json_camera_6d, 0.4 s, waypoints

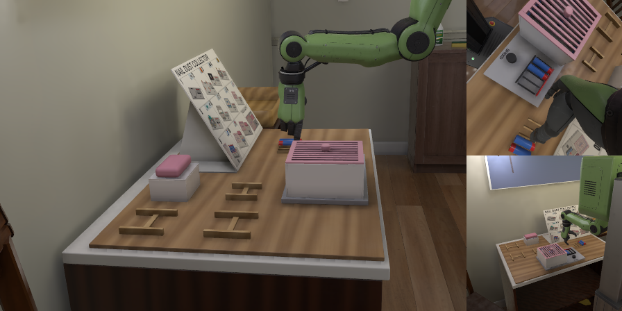R 168 -71 1412, 14 51 85, -15 86 -49, 53, tips 15 0 125, 15 93 125, 6 44 74, -10 41 66. Base. Camera 1238, -6 -95 -30
{"arm": {"position": [0.168, -0.071, 1.412], "rotation": [0.978, 0.061, -0.199, -0.153, 0.856, -0.493], "gripper": 0.053, "thumb": [0.015, 0.000, 0.125], "index": [0.015, 0.093, 0.125], "middle": [0.006, 0.044, 0.074], "ring": [-0.010, 0.041, 0.066]}, "base": [0.000, 0.000, 0.000]}

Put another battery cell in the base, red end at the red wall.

{"arm": {"position": [0.165, -0.071, 1.443], "rotation": [0.811, 0.371, -0.452, -0.547, 0.755, -0.362], "gripper": 0.053, "thumb": [0.015, 0.000, 0.124], "index": [0.015, 0.093, 0.125], "middle": [0.006, 0.044, 0.074], "ring": [-0.010, 0.041, 0.066]}, "base": [0.000, 0.000, 0.000]}
